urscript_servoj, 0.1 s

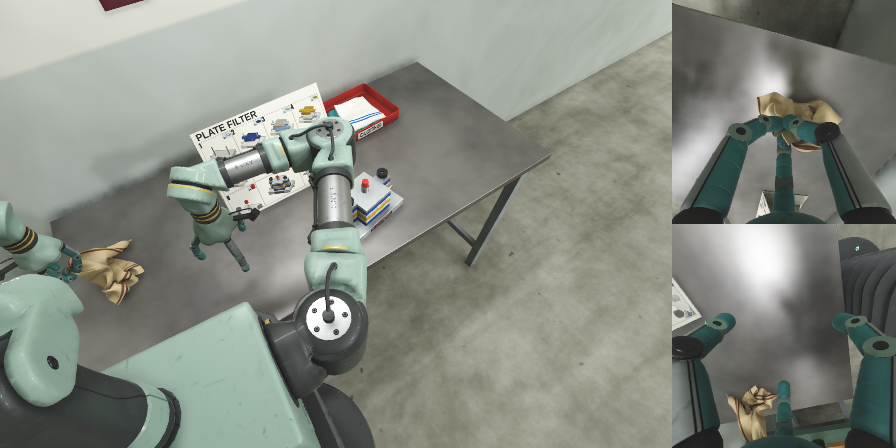R joints 90 32 -92 118 -125 107 97, 422 -111 189, 0 0 -100, -71 71 0, 119, tips 0 -68 147, 58 34 146, -59 34 147. L joints 88 37 -98 73 -118 97 54, 594 280 139, 0 0 -100, 67 74 0, 0, tips 0 6 147, 5 -6 146, -9 -5 146. Torso joints 461. Base. Camera -102 -171 913, 52 -23 -82, -47 -88 -5
servoj([1.5767, 0.5633, -1.6077, 2.0618, -2.1832, 1.8683, 1.6919]) # right
rq_move(41) # right
set_thumb([0.000, -0.068, 0.147]) # right
set_index([0.058, 0.034, 0.146]) # right
set_middle([-0.059, 0.034, 0.147]) # right
servoj([1.5396, 0.6528, -1.7120, 1.2755, -2.0619, 1.6868, 0.9435]) # left
rq_move(254) # left
set_thumb([0.000, 0.006, 0.147]) # left
set_index([0.005, -0.006, 0.146]) # left
set_middle([-0.009, -0.005, 0.146]) # left
set_torso([0.461])
set_base([0.000, 0.000, 0.0000])

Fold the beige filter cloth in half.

rq_move(40) # right
set_index([0.059, 0.034, 0.146]) # right
servoj([1.6139, 0.6611, -1.7176, 1.3234, -2.0526, 1.7570, 0.9462]) # left
rq_move(175) # left
set_thumb([0.000, -0.025, 0.123]) # left
set_index([-0.029, 0.017, 0.110]) # left
set_middle([0.028, 0.016, 0.111]) # left
set_base([0.000, 0.000, -0.0001])
